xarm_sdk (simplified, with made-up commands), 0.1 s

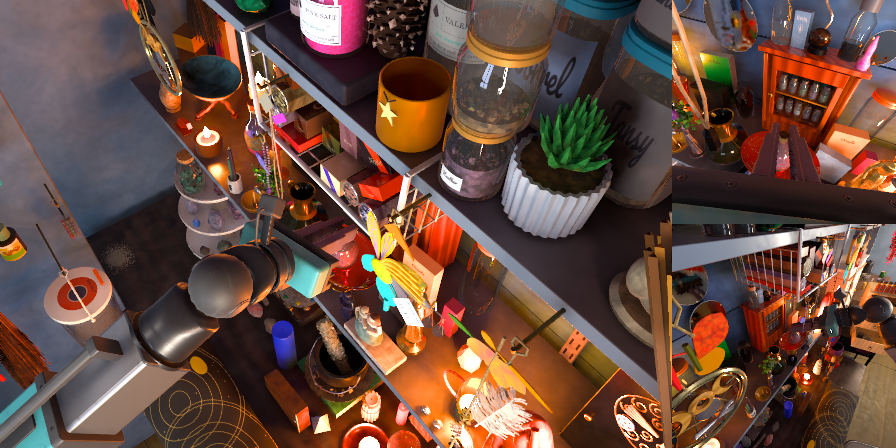R 756 -281 578, 86 -9 -50, -10 -99 0, 15. Camera 296 -556 1274, 52 33 -79, 53 -85 0
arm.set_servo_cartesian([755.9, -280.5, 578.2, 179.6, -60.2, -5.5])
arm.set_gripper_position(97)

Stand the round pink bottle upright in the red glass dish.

arm.set_servo_cartesian([756.3, -281.3, 577.2, 179.6, -60.2, -5.5])
arm.set_gripper_position(197)
